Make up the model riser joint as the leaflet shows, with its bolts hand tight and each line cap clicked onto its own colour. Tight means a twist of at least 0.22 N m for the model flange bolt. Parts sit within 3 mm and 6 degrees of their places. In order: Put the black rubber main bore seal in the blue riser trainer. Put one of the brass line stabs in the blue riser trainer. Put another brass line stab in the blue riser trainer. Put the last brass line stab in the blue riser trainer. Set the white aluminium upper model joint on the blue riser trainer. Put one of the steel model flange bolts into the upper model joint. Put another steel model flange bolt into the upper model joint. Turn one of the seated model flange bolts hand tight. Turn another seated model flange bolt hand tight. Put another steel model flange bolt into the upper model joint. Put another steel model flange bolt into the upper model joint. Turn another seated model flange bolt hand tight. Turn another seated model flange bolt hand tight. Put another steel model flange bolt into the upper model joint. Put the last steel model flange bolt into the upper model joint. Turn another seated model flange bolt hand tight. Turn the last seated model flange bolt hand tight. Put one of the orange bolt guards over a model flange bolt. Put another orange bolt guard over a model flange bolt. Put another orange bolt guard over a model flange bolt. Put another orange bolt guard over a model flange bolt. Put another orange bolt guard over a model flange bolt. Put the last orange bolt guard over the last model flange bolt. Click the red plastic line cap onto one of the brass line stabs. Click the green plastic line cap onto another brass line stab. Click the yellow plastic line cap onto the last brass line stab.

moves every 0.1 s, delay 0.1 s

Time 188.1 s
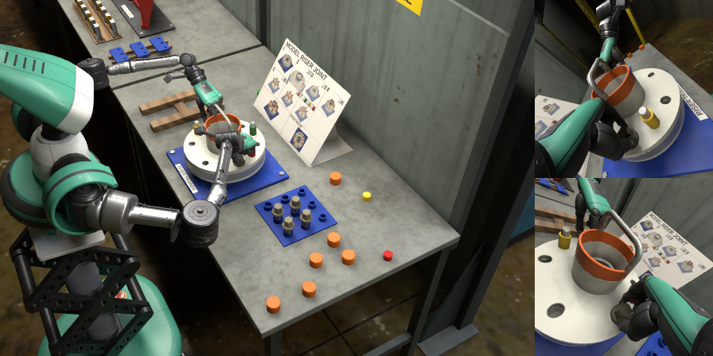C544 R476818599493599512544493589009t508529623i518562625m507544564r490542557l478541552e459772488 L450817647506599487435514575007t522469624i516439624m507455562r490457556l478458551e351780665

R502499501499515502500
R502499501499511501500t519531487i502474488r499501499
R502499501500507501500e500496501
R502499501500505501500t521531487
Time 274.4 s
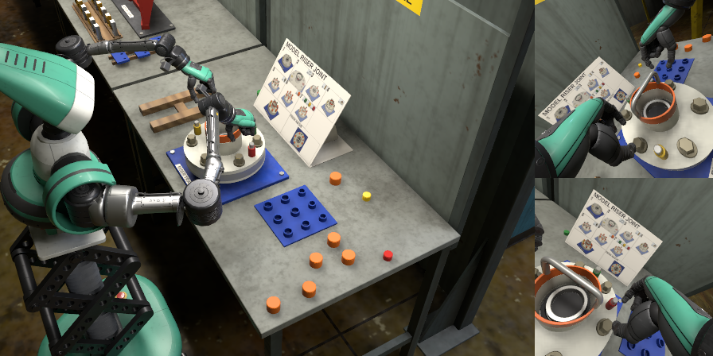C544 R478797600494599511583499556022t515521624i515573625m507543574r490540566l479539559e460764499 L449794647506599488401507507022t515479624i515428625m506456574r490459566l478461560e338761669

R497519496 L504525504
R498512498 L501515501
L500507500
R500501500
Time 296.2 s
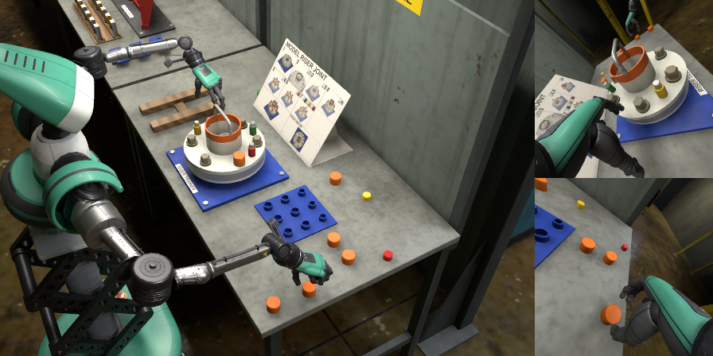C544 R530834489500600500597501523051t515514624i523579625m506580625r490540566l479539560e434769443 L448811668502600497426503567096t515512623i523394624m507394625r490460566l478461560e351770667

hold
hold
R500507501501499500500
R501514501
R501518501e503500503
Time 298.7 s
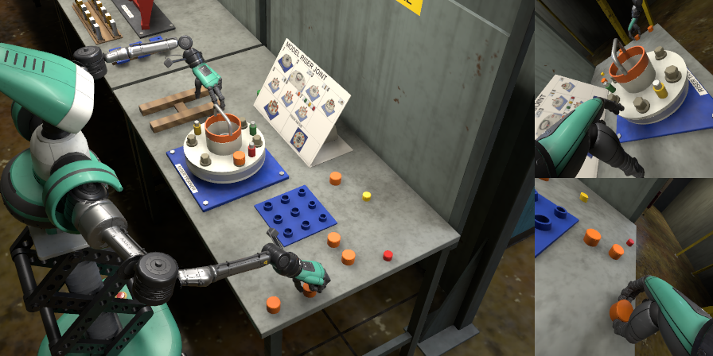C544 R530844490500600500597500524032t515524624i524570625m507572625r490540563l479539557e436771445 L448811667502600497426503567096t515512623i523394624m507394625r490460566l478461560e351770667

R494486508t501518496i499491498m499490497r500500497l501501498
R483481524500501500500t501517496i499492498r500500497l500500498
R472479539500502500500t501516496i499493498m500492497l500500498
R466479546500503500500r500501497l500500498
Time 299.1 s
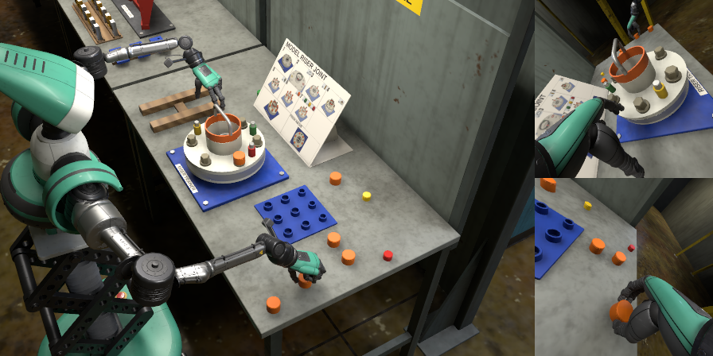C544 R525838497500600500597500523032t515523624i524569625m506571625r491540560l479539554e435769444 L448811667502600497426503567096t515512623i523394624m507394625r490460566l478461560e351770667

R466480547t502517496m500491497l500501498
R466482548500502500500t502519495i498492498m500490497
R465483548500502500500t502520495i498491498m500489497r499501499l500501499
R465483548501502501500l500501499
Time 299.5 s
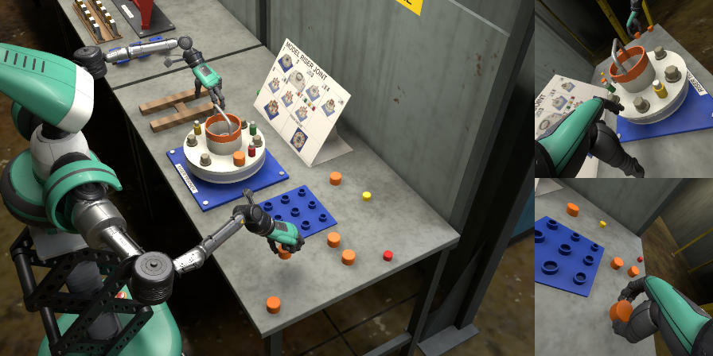C544 R510830517501600500598499520032t515523624i524570625m506571625r491541557l479540552e435769444 L448811668502600497426503567096t515512623i523394624m507394625r490460566l478461560e351770667

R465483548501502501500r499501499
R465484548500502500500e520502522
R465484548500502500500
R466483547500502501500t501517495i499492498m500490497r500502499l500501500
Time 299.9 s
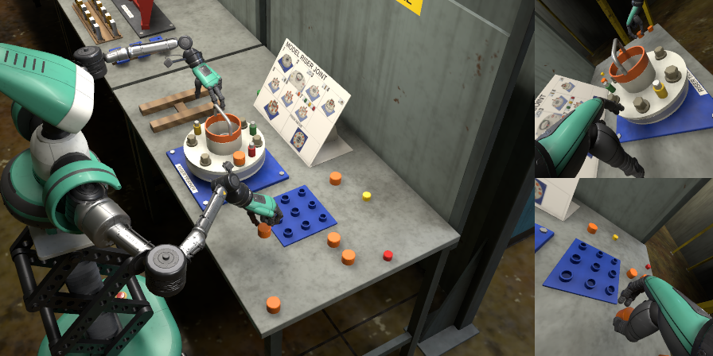C544 R496823537501600500599499517014t516535622i523563624m506565623r490542556l478541551e441770451 L448811667502600497426503567096t515512623i523394624m507394625r490460566l478461560e351770667

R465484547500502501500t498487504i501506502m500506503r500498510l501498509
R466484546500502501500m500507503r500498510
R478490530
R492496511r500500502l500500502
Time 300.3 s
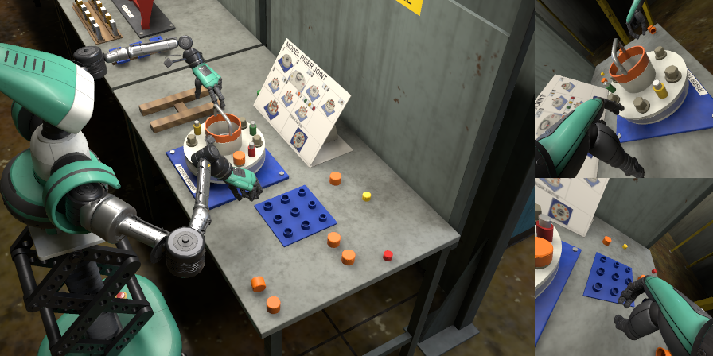C544 R482817556500600501599500514023t515529624i523567625m506567625r490540565l479539559e451772465 L448811668502600497426503567096t515512623i523394624m507394625r490460566l478461560e351770667

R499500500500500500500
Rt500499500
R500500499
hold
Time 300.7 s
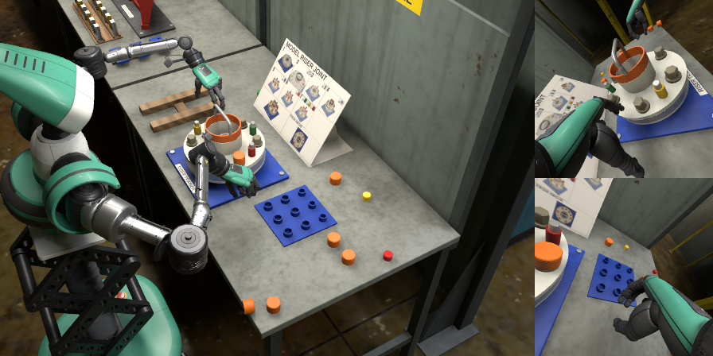C544 R481817557500600500599500513026t515526624i523568625m506568625r490540566l479539560e453773468 L448811667502600497426503567096t515512623i523394624m507394625r490460566l478461560e351770667

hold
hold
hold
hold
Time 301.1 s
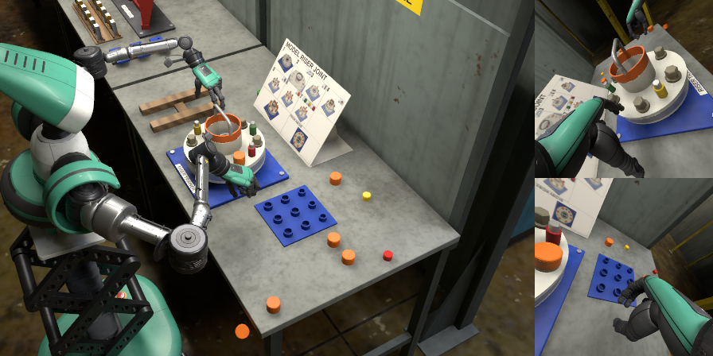C544 R481817557500600500599500513027t515526624i523568625m506568625r490540566l479539560e452773468 L448811668502600497426503567096t515512623i523394624m507394625r490460566l478461560e351770667

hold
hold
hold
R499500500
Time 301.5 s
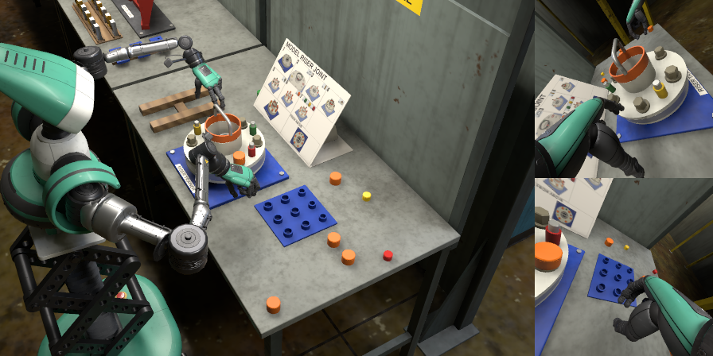C544 R481817557500600500599500513027t515526624i523568625m506568625r490540566l479539560e452773468 L448811668502600497426503567096t515512623i523394624m507394625r490460566l478461560e351770667

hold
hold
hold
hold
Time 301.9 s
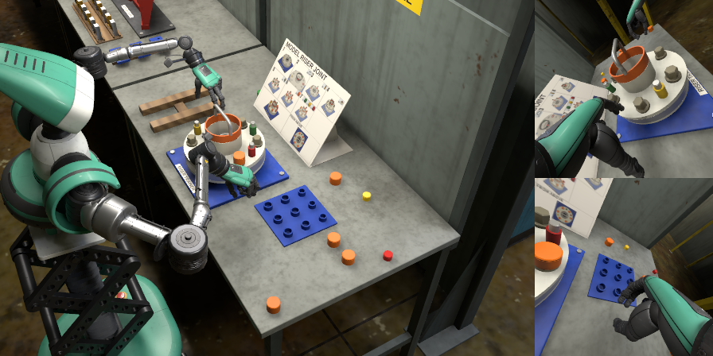C544 R481817557500600500599500513027t515526624i523568625m506568625r490540566l479539560e452773468 L448811668502600497426503567096t515512623i523394624m507394625r490460566l478461560e351770667

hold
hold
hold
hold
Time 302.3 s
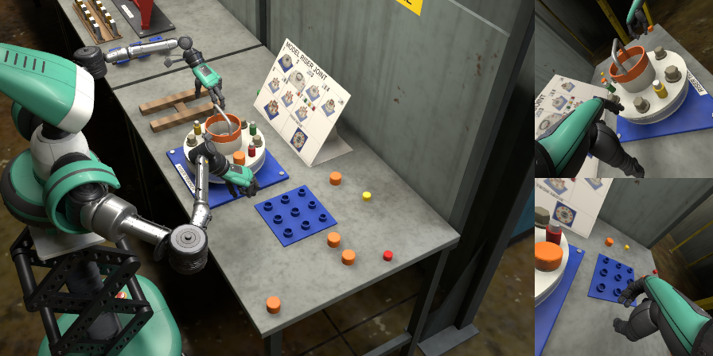C544 R481817557500600500599500513027t515526624i523568625m506568625r490540566l479539560e452773468 L448811668502600497426503567096t515512623i523394624m507394625r490460566l478461560e351770667

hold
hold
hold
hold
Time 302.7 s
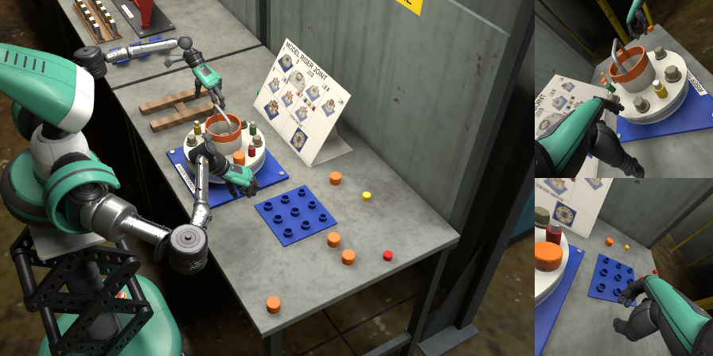C544 R481817557500600500599500513027t515526624i523568625m506568625r490540566l479539560e452773468 L448811668502600497426503567096t515512623i523394624m507394625r490460566l478461560e351770667

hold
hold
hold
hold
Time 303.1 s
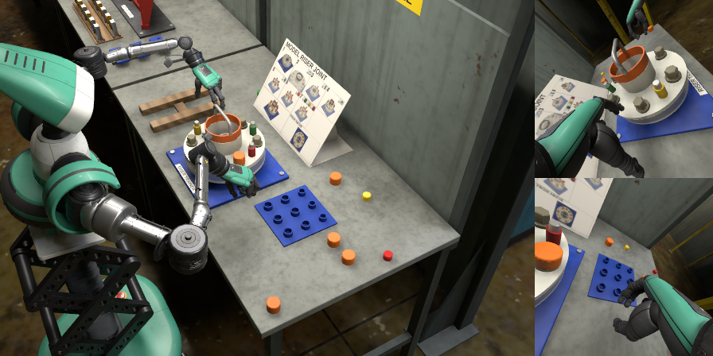C544 R481817557500600500599500513027t515526624i523568625m506568625r490540566l479539560e452773468 L448811668502600497426503567096t515512623i523394624m507394625r490460566l478461560e351770667

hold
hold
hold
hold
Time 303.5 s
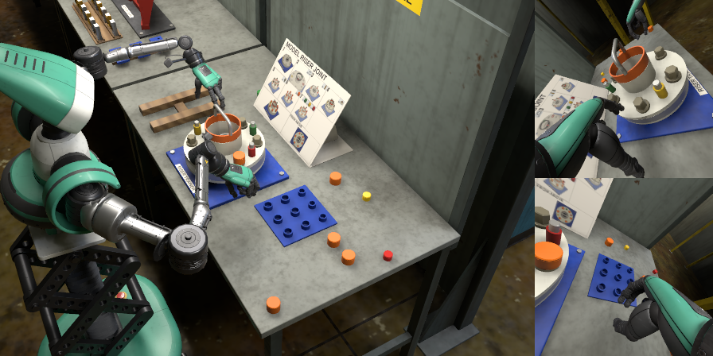C544 R481817557500600500599500513027t515526624i523568625m506568625r490540566l479539560e452773468 L448811668502600497426503567096t515512623i523394624m507394625r490460566l478461560e351770667

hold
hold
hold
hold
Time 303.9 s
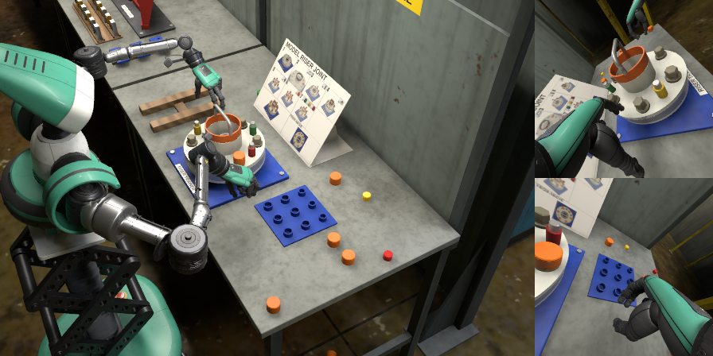C544 R481817557500600500599500513027t515526624i523568625m506568625r490540566l479539560e452773468 L448811668502600497426503567096t515512623i523394624m507394625r490460566l478461560e351770667

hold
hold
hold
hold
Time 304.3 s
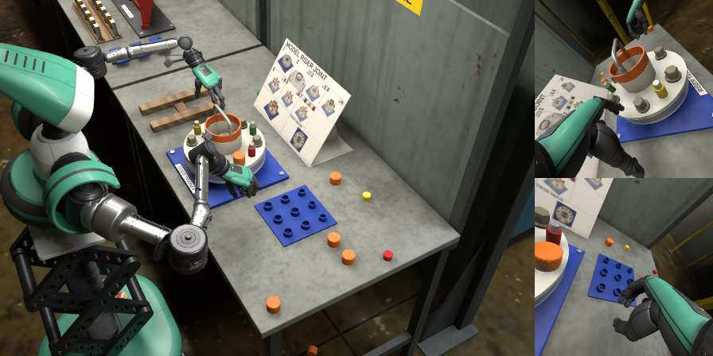C544 R481817557500600500599500513027t515526624i523568625m506568625r490540566l479539560e452773468 L448811668502600497426503567096t515512623i523394624m507394625r490460566l478461560e351770667

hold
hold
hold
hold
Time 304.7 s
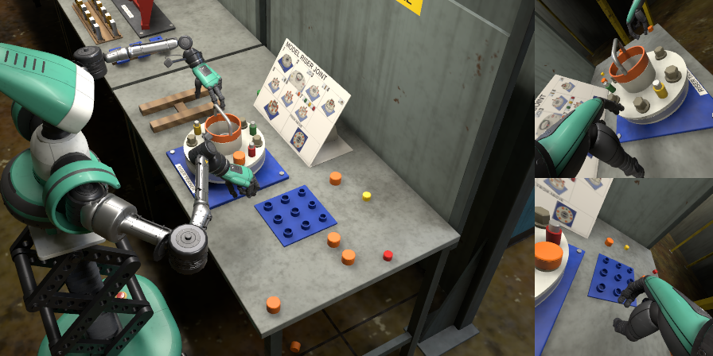C544 R481817557500600500599500513027t515526624i523568625m506568625r490540566l479539560e452773468 L448811668502600497426503567096t515512623i523394624m507394625r490460566l478461560e351770667

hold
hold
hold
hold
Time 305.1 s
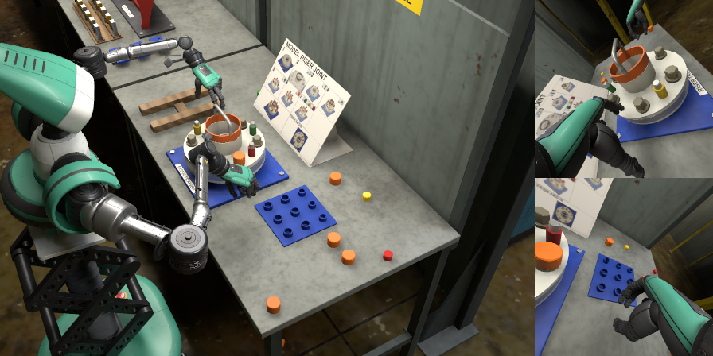C544 R481817557500600500599500513027t515526624i523568625m506568625r490540566l479539560e452773468 L448811668502600497426503567096t515512623i523394624m507394625r490460566l478461560e351770667

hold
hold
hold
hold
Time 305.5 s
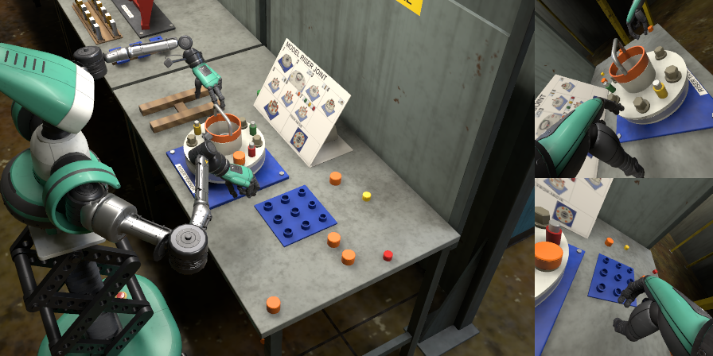C544 R481817557500600500599500513027t515526624i523568625m506568625r490540566l479539560e452773468 L448811668502600497426503567096t515512623i523394624m507394625r490460566l478461560e351770667

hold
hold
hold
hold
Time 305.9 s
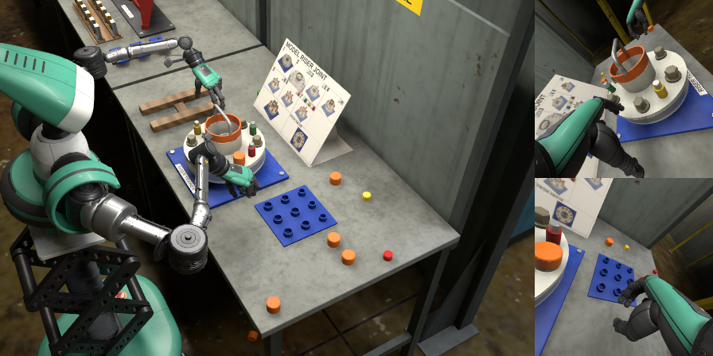C544 R481817557500600500599500513027t515526624i523568625m506568625r490540566l479539560e452773468 L448811668502600497426503567096t515512623i523394624m507394625r490460566l478461560e351770667

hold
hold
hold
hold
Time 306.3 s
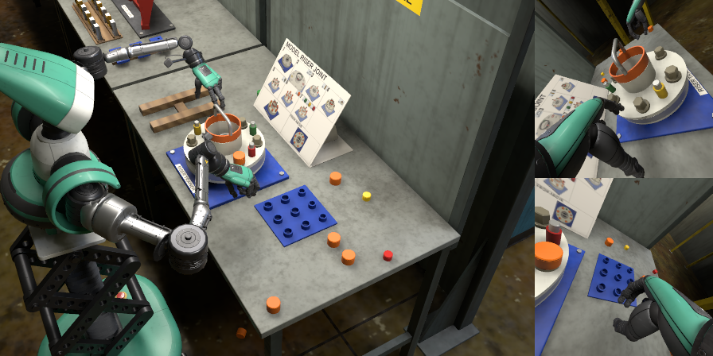C544 R481817557500600500599500513027t515526624i523568625m506568625r490540566l479539560e452773468 L448811668502600497426503567096t515512623i523394624m507394625r490460566l478461560e351770667

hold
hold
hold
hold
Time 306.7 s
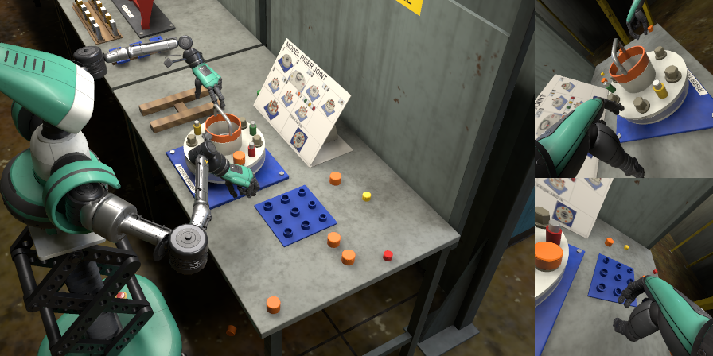C544 R481817557500600500599500513027t515526624i523568625m506568625r490540566l479539560e452773468 L448811668502600497426503567096t515512623i523394624m507394625r490460566l478461560e351770667

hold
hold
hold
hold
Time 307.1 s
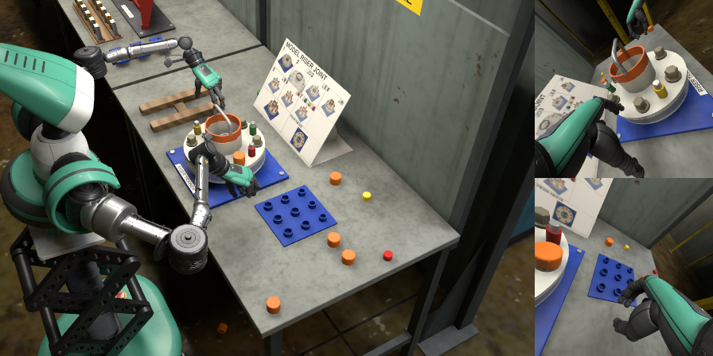C544 R481817557500600500599500513027t515526624i523568625m506568625r490540566l479539560e452773468 L448811668502600497426503567096t515512623i523394624m507394625r490460566l478461560e351770667

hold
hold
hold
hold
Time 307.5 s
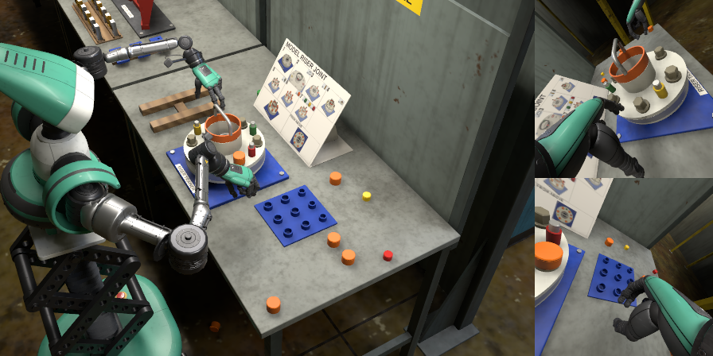C544 R481817557500600500599500513027t515526624i523568625m506568625r490540566l479539560e452773468 L448811668502600497426503567096t515512623i523394624m507394625r490460566l478461560e351770667

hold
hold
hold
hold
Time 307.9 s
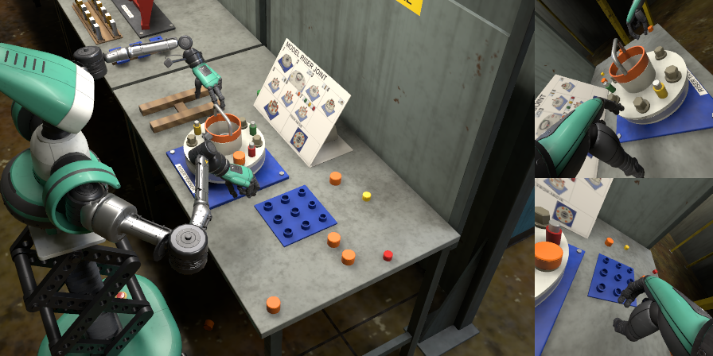C544 R481817557500600500599500513027t515526624i523568625m506568625r490540566l479539560e452773468 L448811668502600497426503567096t515512623i523394624m507394625r490460566l478461560e351770667

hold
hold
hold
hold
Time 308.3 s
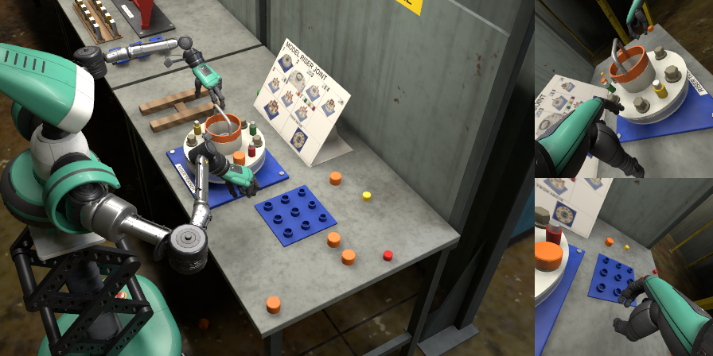C544 R481817557500600500599500513027t515526624i523568625m506568625r490540566l479539560e452773468 L448811668502600497426503567096t515512623i523394624m507394625r490460566l478461560e351770667

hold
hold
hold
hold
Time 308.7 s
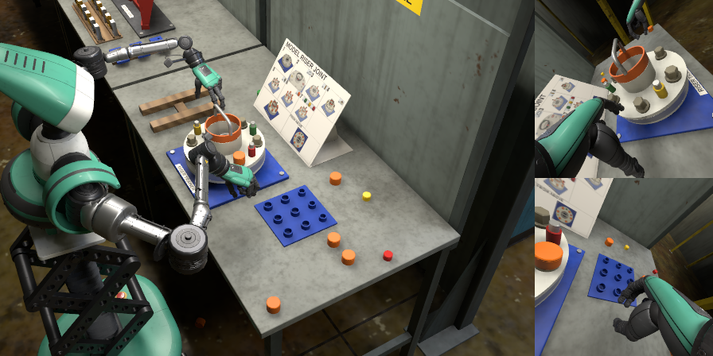C544 R481817557500600500599500513027t515526624i523568625m506568625r490540566l479539560e452773468 L448811668502600497426503567096t515512623i523394624m507394625r490460566l478461560e351770667

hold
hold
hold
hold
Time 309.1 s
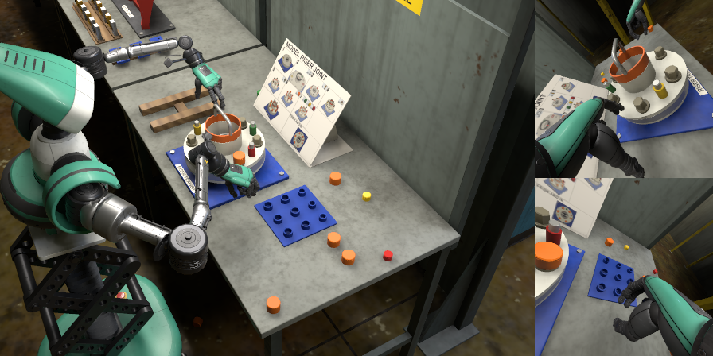C544 R481817557500600500599500513027t515526624i523568625m506568625r490540566l479539560e452773468 L448811668502600497426503567096t515512623i523394624m507394625r490460566l478461560e351770667

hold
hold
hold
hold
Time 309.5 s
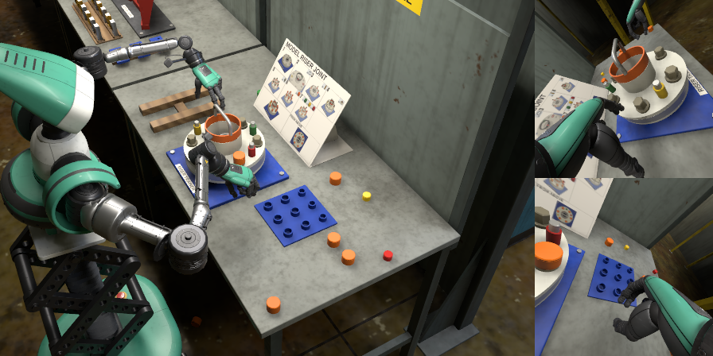C544 R481817557500600500599500513027t515526624i523568625m506568625r490540566l479539560e452773468 L448811668502600497426503567096t515512623i523394624m507394625r490460566l478461560e351770667

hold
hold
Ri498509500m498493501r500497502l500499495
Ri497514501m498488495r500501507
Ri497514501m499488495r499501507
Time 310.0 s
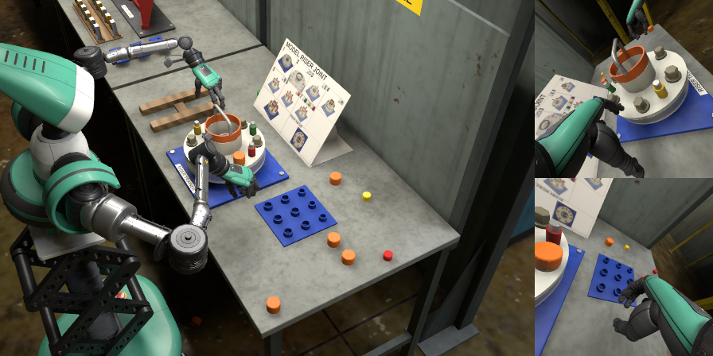C544 R481817557500600500599500513027t515526624i522572625m505564626r490538567l479538557e452773468 L448811668502600497426503567096t515512623i523394624m507394625r490460566l478461560e351770667

Ri500514500m500488494r499502507
Ri502514499m501489493r499502507
Ri502514499m501489493r499503507
Ri502514498m500490492r499503507
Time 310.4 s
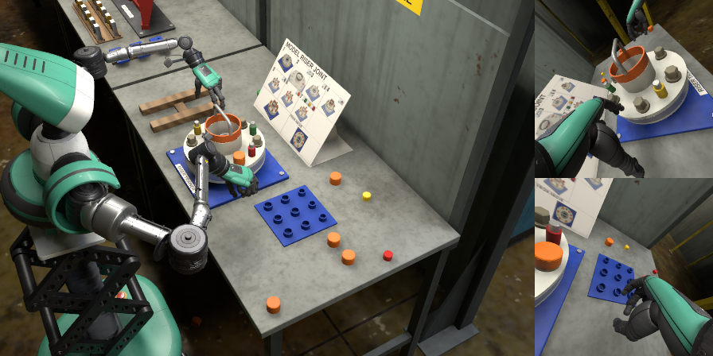C544 R481817557500600500599500513029t515526624i522591626m505548617r489541577l478538555e452773468 L448811668502600497426503567096t515512623i523394624m507394625r490460566l478461560e351770667

Ri501514497m500490492r500504507
Ri501513496m499491491r500504507
Ri501513495m500491491r500505507
Ri501513494m500492490r500505507
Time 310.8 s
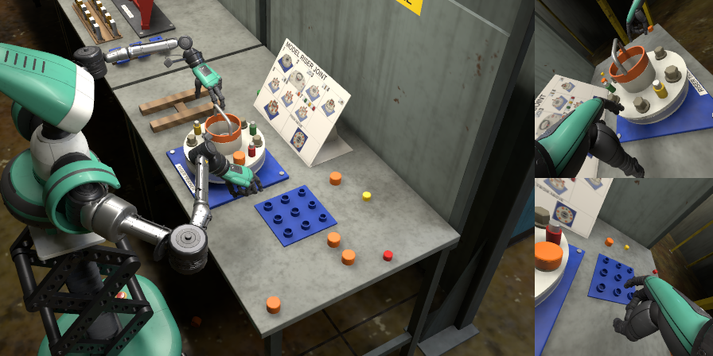C544 R481817557500600500599500514031t515526624i523609622m505536606r488546586l479538555e452773468 L448811668502600497426503567096t515512623i523394624m507394625r490460566l478461560e351770667

Ri501513494m501493490r500506507
Ri501512493m501494491r500506507
Ri501509494m500496492r500507506 B494503500
Ri501507495m500498493r500508506 B485509500
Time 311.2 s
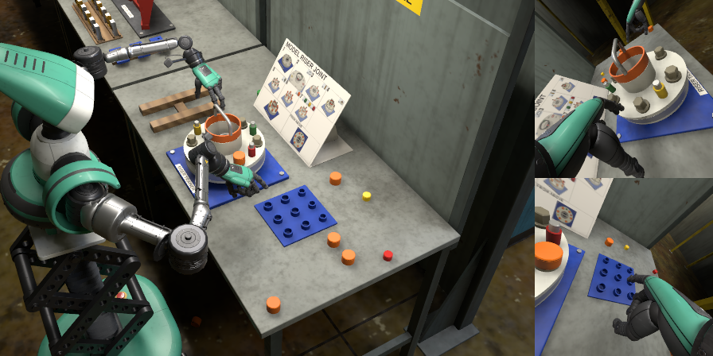C544 R481817557500600500599500514037t515525624i525625614m505528596r488553595l479538555e452773468 L448811668502600497426503567096t515512623i523394624m507394625r490460566l478461560e351770667

Ri501508493r500508506 B475516500
Ri501508494m500499495r500508505 B466521499
Ri501507494m500500495r500509505 B459525499
Ri501507493m500500495r499509504 B455527500
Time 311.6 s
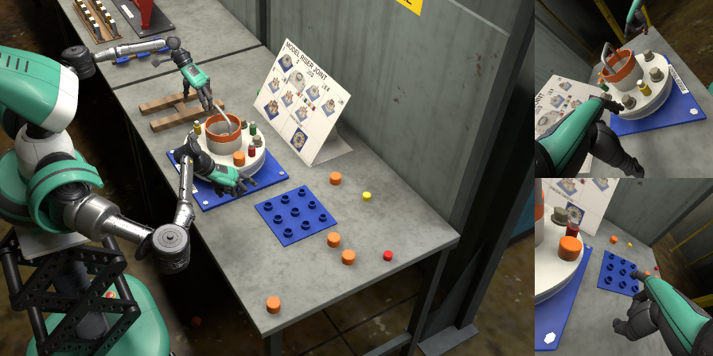C544 R467817558500600500599500513041t515525624i526635606m505527589r488563602l479538555e441773469 L435811668502600497426503568096t515512623i523394624m507394625r490460566l478461560e339770667

Ri500504495m500500495r499510504 B455528500
Ri500504495m500501496r499510503 B457527499
Ri500504495m500501496r500510503 B462524499
Rm500501496r500511502 B469519500
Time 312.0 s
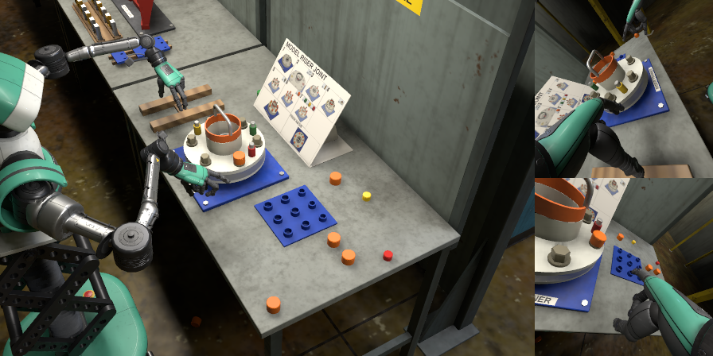C544 R445817559500600500599500513044t515526624i526641600m505528583r487576608l479538555e419773470 L412811669502600497426504568096t515512623i523394624m507394625r490460566l478461560e318770669

Rm500501496r500510502 B479513500
Rm500501496r500508502 B490506500
Rm500502496r500506502
Rm500502496r500505502
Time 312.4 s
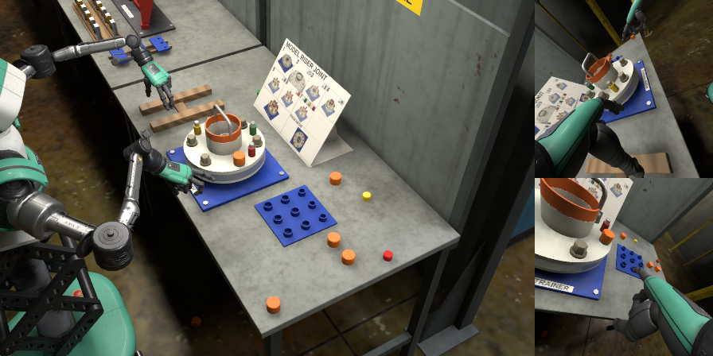C544 R435816559501600500599499513045t515526624i527643597m505529578r487588610l479538555e408773470 L403811670503600497426504568096t515512623i523394624m507394625r490460566l478461560e307770669

Rm500502497r500504502
Rm500502497r500504502
Rm500502497r500504502
R500499500m500502497r500504502
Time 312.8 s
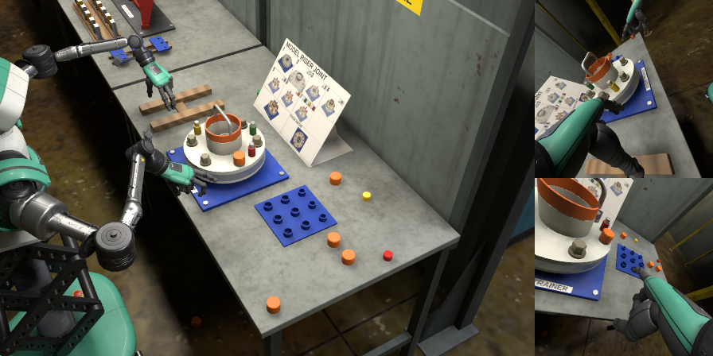C544 R436817559500600500599500513047t515526624i527643597m505532573r487594613l479538555e408773470 L404811670502600497426504568096t515512623i523394624m507394625r490460566l478461560e307770669

Rm500502497r499504501
Rm500502497r499504501
Rm500502497r500504501
Rm500503497r500504501
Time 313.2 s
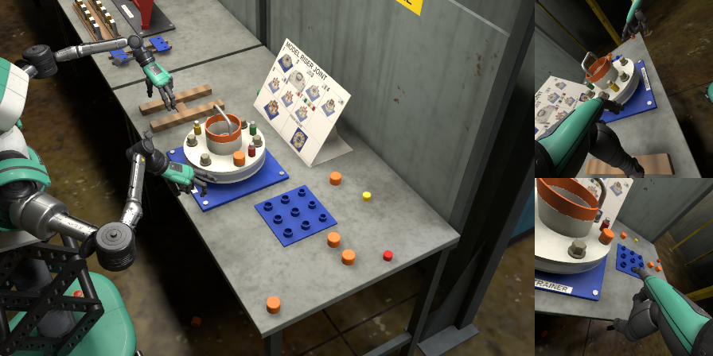C544 R437817559500600500599500513048t515526624i527643597m505535569r487599615l479538555e408773471 L404811670502600497426503568096t515512623i523394624m507394625r490460566l478461560e307770669

R496502498500499501500m500503497r500504501
R489510494499497505500m500503497r500504501 L500499500
R479519489498494509500m500503497r500504501 L500497500
R467528483497490513500r500504500 L500494499500499500500
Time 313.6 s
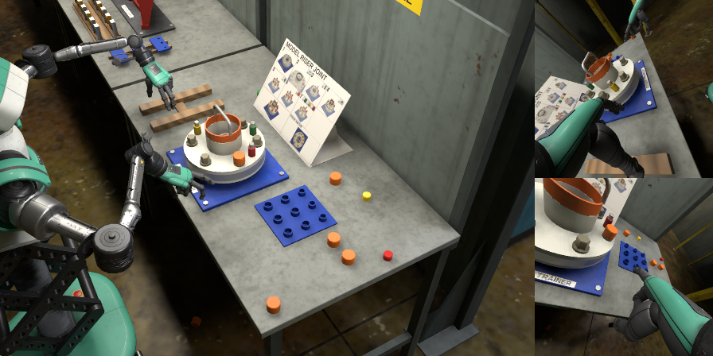C544 R433819558495600499599505516050t515526624i527643597m505538565r487604616l479538555e407773469 L404811670502600497426503568096t515512623i523394624m507394625r490460566l478461560e307770669

R460532478496487516500r500504500 L499491499500498500500
R458533476495486517500r500505500 L499487499500498500500
R460531475494486516500 L499483499500497500500
R463530474494485515500r499504500 L500480499501497500500
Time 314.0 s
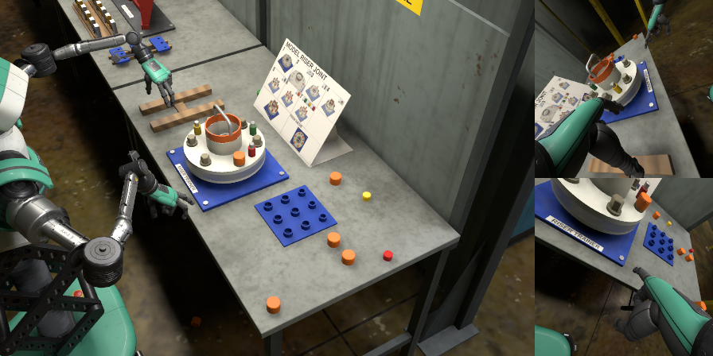C544 R416833548474596490590528533051t515526624i527643597m505540564r487610616l479538555e402775461 L404807669502600497425504566096t515512623i523394624m507394625r490460566l478461560e306769670

R466530473494484514500r499504500 L500478499501497500500
R470530473493484512500r500504500 L500475498500496501500
R474529474493483510500r500504499 L499473499500495501500
R479529474494481508500r500505499 L499471499500495500500
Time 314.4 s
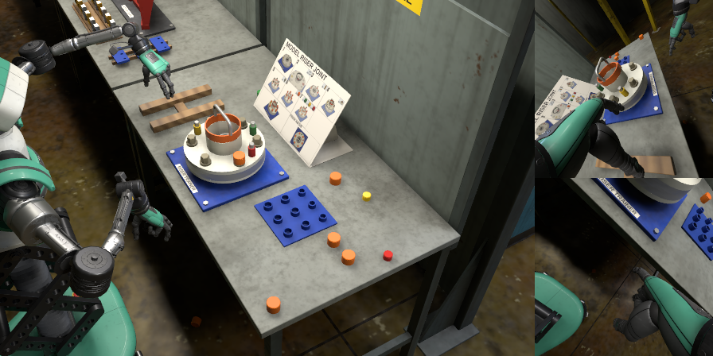C544 R402845536461588474574547549051t515526624i527643597m505540564r486616616l479538555e397776454 L404797669502600498421503561096t515512623i523394624m507394625r490460566l478461560e306766670

R482530475494480507500 L499470499500495500500
R486530477494480506500r500504499e498502498 L500469498501495500500e501486499
R490531478495480505500r500504499 L500468498501495501500e502483499
R494531479495479503500r500504499 L500468498500495501500
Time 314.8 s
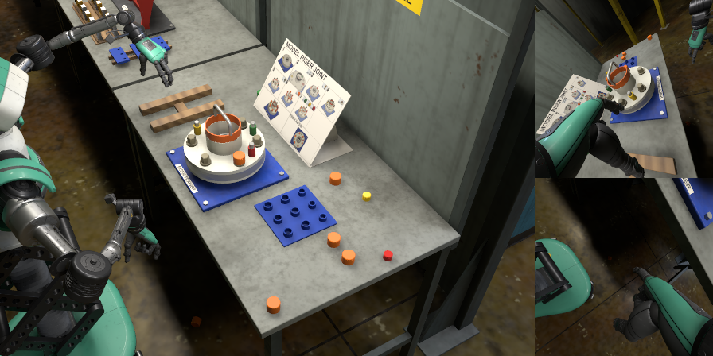C544 R395858526463581455552558563051t515526624i527643597m505540564r486621615l479538555e394777451 L404784669502600499417502555096t515512623i523394624m507394625r490460566l478461560e305761670

R495532481495478502500r500504499 L499469498500495500500
R499532483496478501500 L499468499500495500500
R500533485497478501500r500502499 L499469499501495500500
R502533486497478501500 L500470499501495500500
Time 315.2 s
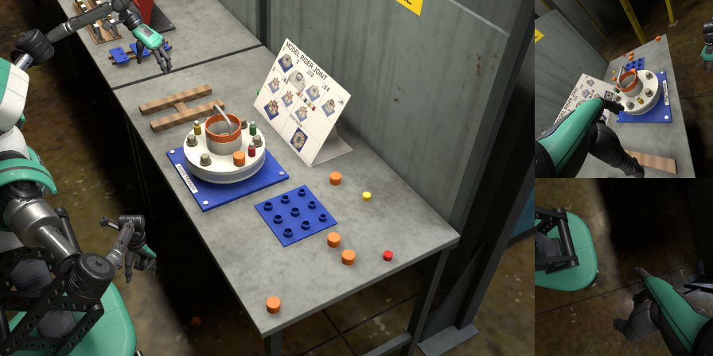C544 R394872517477577440528564571051t515526624i527643597m505540564r486626614l479538555e395781453 L403771668501600499413501549096t515512623i523394624m507394625r490460566l478461560e307755669

R504533488498478501500 L500471498500495501500
R505534489498478500500e505510511 L500473499500495501500
R506534491498479499500 L499475499500496500500
R506533492498479499500 L499478499500496500500
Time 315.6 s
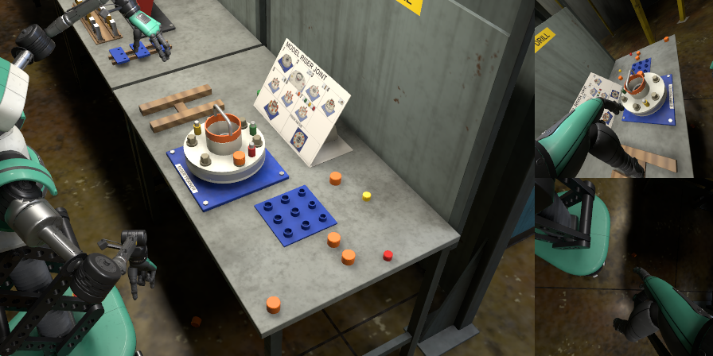C544 R396886511497574433503567574051t515526624i527643597m505540564r486627613l479538555e396786457 L403759667501600500409501542096t515512623i523394624m507394625r490460566l478461560e309750668

R505534493499479500500 L499482499
R506533494499480500500 L500483499501497500500
R506533494499481499500 L500487499
R506533494499481499500 L500491499500499500500
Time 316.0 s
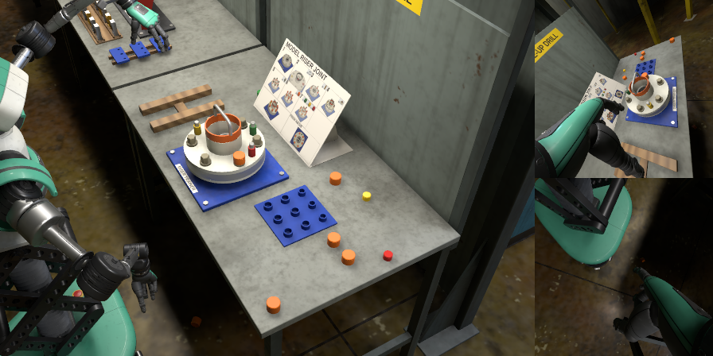C544 R400900508517572433482569570051t515526624i527643597m505540564r486627613l479538555e398792462 L403751667500600500407500538096t515512623i523394624m507394625r490460566l478461560e311747666

R505533494499481499500 L500495500
R504532495499482499500
R504531496499483499500
R504531496499484499500e500514517
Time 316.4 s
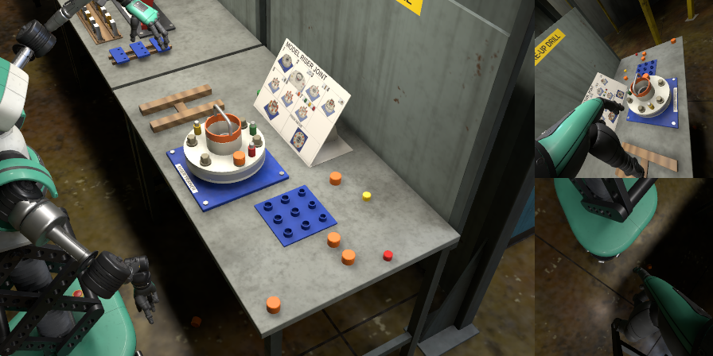C544 R403915506535570438465571561051t515526624i527643597m505540564r486627613l479538555e398799469 L403749667500600500407500538096t515512623i523394624m507394625r490460566l478461560e312745666

R504532496499484499500
R504531497499484499500
R502531497499484499500
R502531498500485498500
